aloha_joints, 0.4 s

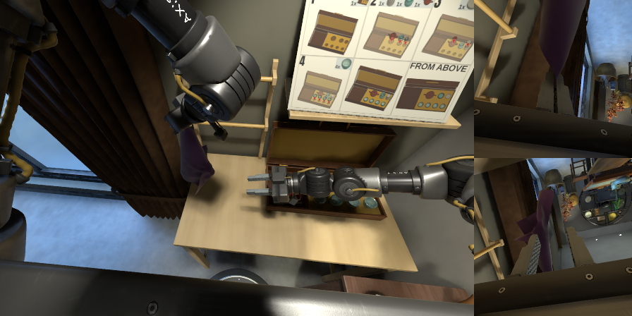R joints 70 40 -114 112 7 10 -122, 428 -17 234, 3 96 -27, -100 3 0, 40. L joints 137 -10 -136 120 -72 10 73, 507 203 425, 42 59 -69, -82 58 0, 2. Torso joints 889. Base. Head 5 52. Camera 125 6 758, 62 5 -78, 8 -100 0
[2.383, -0.171, -2.369, 2.091, -1.257, 0.182, 1.274, 0.02, 1.225, 0.701, -1.998, 1.949, 0.115, 0.179, -2.138, 0.37, 0.889, 0.000, 0.000, 0.000, 0.079, 0.899]

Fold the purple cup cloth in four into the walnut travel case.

[2.418, -0.108, -2.358, 2.222, -1.189, -0.004, 1.172, 0.04, 1.189, 0.699, -1.978, 1.901, 0.159, 0.226, -2.143, 0.37, 0.889, 0.000, 0.000, 0.000, 0.078, 0.898]
